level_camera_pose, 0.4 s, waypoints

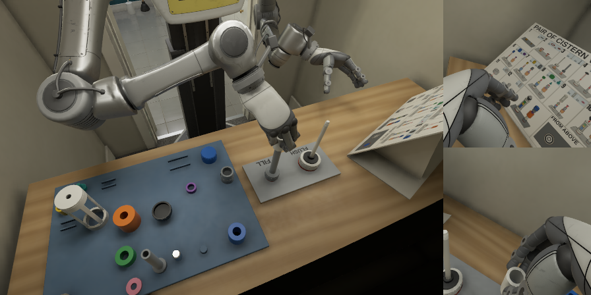R 125 411 346, 26 96 11, 46 -2 -89, 21, tips 15 31 134, 25 67 135, 7 68 135, -11 46 60. L 376 467 602, 23 46 -86, -97 0 -26, 104, tips 9 10 133, 25 -112 135, 6 -113 135, -11 -113 131. Base. Camera 600, -3 79 61, 100 3 0
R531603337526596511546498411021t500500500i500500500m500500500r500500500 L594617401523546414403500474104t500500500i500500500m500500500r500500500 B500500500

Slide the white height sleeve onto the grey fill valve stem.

R531620337526596512546498411006t498511497i499495499m500494498r500499501
